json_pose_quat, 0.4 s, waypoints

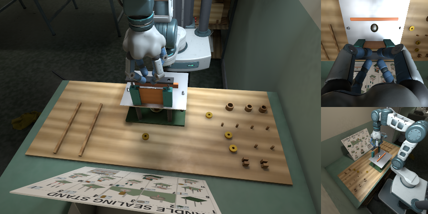R 503 -56 1112, 0 0 -100, 75 66 0, 25, tips 0 -22 156, 22 0 156, 0 22 156, -23 0 156. Base. Camera 927 31 1500, -61 -9 -78, -7 100 -6
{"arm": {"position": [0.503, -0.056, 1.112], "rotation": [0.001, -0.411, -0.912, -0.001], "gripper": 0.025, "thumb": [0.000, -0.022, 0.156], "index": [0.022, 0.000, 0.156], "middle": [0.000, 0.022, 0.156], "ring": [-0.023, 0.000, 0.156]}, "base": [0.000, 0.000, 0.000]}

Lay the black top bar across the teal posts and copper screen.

{"arm": {"position": [0.501, -0.057, 1.106], "gripper": 0.010, "thumb": [0.000, -0.013, 0.152], "index": [0.007, 0.000, 0.149], "middle": [0.000, 0.008, 0.149], "ring": [-0.009, 0.000, 0.149]}}
